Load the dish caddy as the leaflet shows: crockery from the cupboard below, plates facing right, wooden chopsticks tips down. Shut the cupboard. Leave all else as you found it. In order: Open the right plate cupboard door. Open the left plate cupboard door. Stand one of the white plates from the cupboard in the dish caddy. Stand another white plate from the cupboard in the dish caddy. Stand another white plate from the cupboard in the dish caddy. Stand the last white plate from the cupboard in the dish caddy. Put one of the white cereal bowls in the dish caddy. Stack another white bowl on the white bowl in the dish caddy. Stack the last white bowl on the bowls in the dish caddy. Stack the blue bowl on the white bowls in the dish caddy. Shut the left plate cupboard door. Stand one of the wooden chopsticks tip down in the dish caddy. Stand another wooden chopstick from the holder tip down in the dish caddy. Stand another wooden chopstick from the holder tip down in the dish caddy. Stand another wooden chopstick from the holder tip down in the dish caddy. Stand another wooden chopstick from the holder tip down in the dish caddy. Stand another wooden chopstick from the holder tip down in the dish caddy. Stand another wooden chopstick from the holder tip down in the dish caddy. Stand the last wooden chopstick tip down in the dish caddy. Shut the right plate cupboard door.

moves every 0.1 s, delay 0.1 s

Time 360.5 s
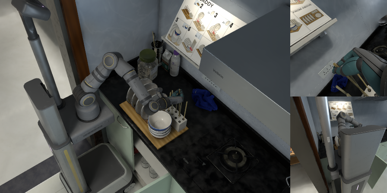C550 R551800508529520594594510469000t512535605i514543605m506537557e463759524

hold
hold
R500500498
hold
R500499497501500501500
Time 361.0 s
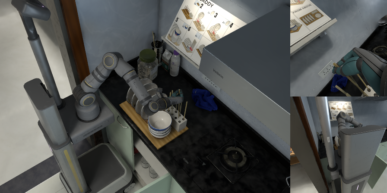C550 R551800508529520594594510469000t512535605i514543605m506537557e463759524

R500498498501500502500
R500497498501500503500
R500498498501500503500
R501498499501500503500
R501499499501500503500
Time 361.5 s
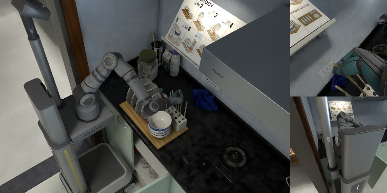C550 R550799507528520594594513469000t512535605i514543605m506537557e463759523

R501499499501500503500
R500500498501500503500
hold
hold
hold
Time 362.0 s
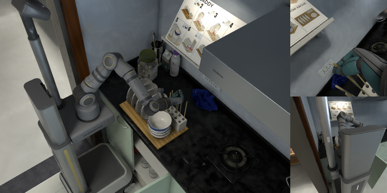C550 R551799506528519594594517469000t512535605i514543605m506537557e463759523

R499500501
R498500502
R498500502
R498501502
R499503501
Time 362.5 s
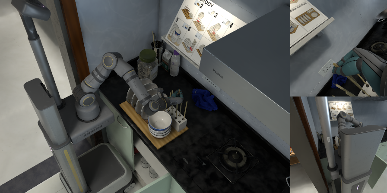C550 R550799507528519594594517469000t512535605i514543605m506537557e462759523

R499505501
R500505501
hold
hold
hold
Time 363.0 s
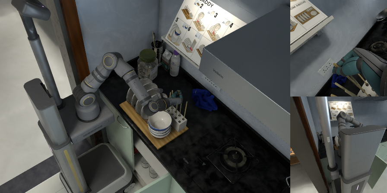C550 R550801507528519594594517469000t512535605i514543605m506537557e463759523

R499514499
R499528497501500499500
R498540496501500498500e520519499
R498543496502500498500e521522499
R498538498
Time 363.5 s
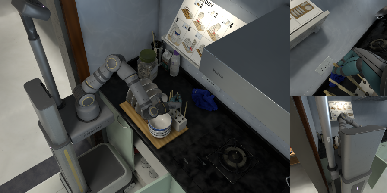C550 R549810506528518594594516469000t512535605i514543605m506537557e466762523

R499530499t501505498i501495498
R500518499t500502500i500498500
Rt500499500i500501500
R500502500t500499500i500501500
Rt501497500i500503500m500500501
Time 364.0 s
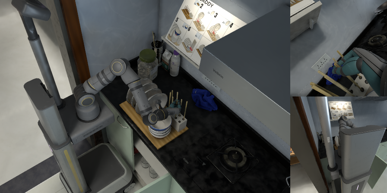C550 R549820506528517595594516470000t512534605i514544606m506537557e471768522

Rt501492500i499508500m500500503
Rm500500504
Rt500495499m500500504
Rm500500502
Rm500500501
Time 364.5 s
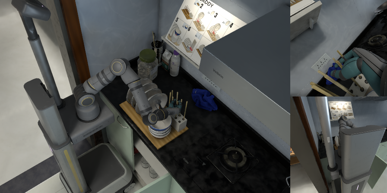C550 R549820506528517595594516470005t512526605i513552606m506537561e471768522

hold
Rm500500501
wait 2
R500484500
R500469501500500499500
R500457503
R501458508500499500500e480481505
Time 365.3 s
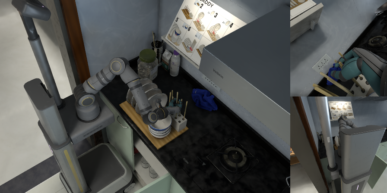C550 R549816506528517595594515470006t512526604i513552606m506537563e470766522

R502470525500496500500e483486510
R504483544499491501500e486492515
R505493560498488501500e488496518
R505497567498487501500e489499518
R504499568498487501500e490500518
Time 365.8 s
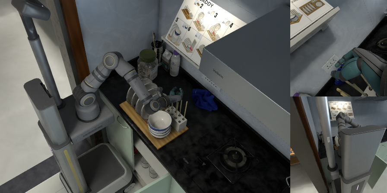C550 R549804518520518596596516477006t512526604i513552606m506537563e462760526

R502500568498487500500e491501518
R501501568498487500500e493503518
R501503568498488500500
R500505568499488500500
R499508568499489500500
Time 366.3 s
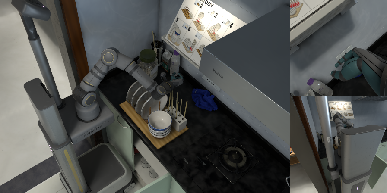C550 R549804547502521598599516495006t512526604i513552606m506537563e459761534

R498510568500489500500
R497511568500489500500e500514519
R496511567500490500500e501516520
R495511567500490500500
R494509567500491500500
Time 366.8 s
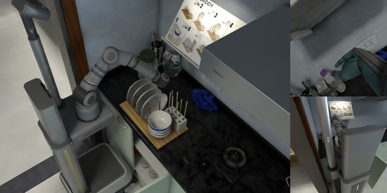C550 R548808576486522596598516511006t512526604i513552606m506537563e458766541

R493508567500491500500
R491505567500492499500
R489503566500492499500e498517517
R487500566499493498500e496516517
R485499566498493498500e496517517
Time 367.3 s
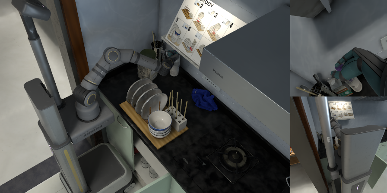C550 R544812604473522594596515524006t512526604i513552606m506537563e458772548

R483497566497493498500e495516515
R480496565496494497500e495516515
R477495564494494496500e493515515
R474495562492494495500e492516514
R470495561490495493500e491516516
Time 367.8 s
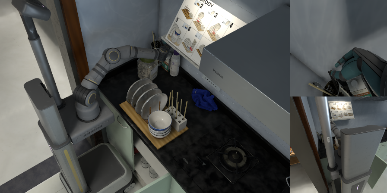C550 R536811632464528589593513533006t512526604i513552606m506537563e457779554

R467495559488496492500
R463496557486496489500
R463497551486496488500
R473499535489497491500
R485499518
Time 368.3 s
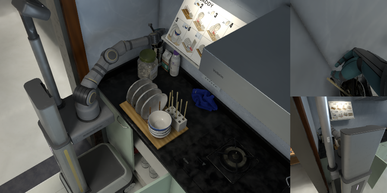C550 R524810654463546581592509538006t512526604i513552606m506537563e453786560

hold
hold
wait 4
R501499498
hold
hold
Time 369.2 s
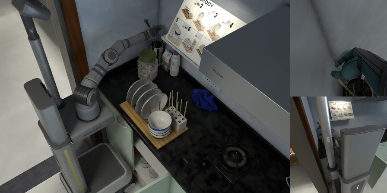C550 R518810661464554576592506539006t512526604i513552606m506537563e453788561

hold
R499511502
R499522504
R498528506
R498524506
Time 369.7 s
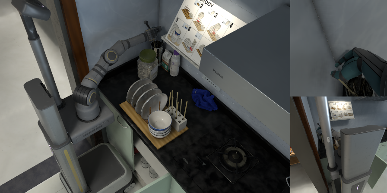C550 R518815662464554576592506539006t512526604i513552606m506537563e452789562

R498517505
R499513503
R500508501
hold
hold
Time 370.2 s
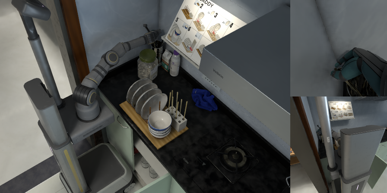C550 R517821663464554576592507539006t512526604i513552606m506537563e453793563

hold
R499500498
R498500497
R496500496
R495500496
R495501495
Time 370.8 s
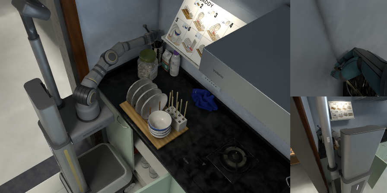C550 R516822663464554576592506539006t512526604i513552606m506537563e452792563

R495502494e488493504
R496502494
R498502495
R499502497
hold
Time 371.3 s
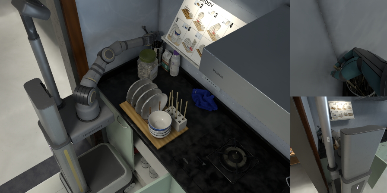C550 R515823661464554576592506539006t512526604i513552606m506537563e448789564

hold
R500499499
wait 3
R501499498t500502500i500496500
Rt500504500i500494500
Rt500504500i500494500
Rt500504500i500494499
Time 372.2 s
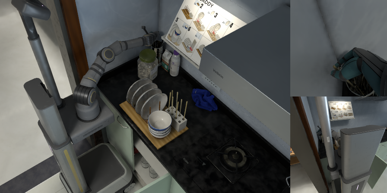C550 R515823661464554576592506539003t512528604i513549606m506537563e447788564

Rt500504500i501494499
Rt500501500i500497500
Rt501504499i501496499m500500499
Ri501496498m500500497
Rt501506498i501494498
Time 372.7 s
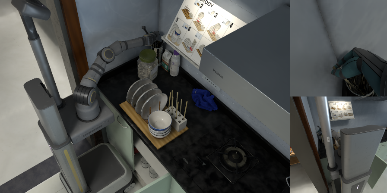C550 R515823660464554576592506539000t512530605i514545606m506537562e447788564

Rm500500497
Rt500505499m500500498
Rm500500498
hold
hold
